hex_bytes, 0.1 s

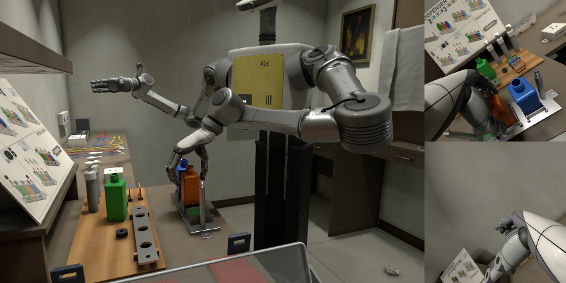R -445 -15 1214, -1 3 -100, -100 9 1, 104, tips 9 -10 133, 25 112 135, 7 113 135, -11 113 131. L -69 257 768, -1 100 5, 95 -1 32, 60, tips 12 -12 134, 25 -89 136, 6 -89 136, -12 -90 132. Base. Camera 361, 0 20 98, 100 1 0

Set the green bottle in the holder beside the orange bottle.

8008008008008008000008008008008008008008008008008008008008028007B28008008006C7800800800800800800800800800800800800800800800
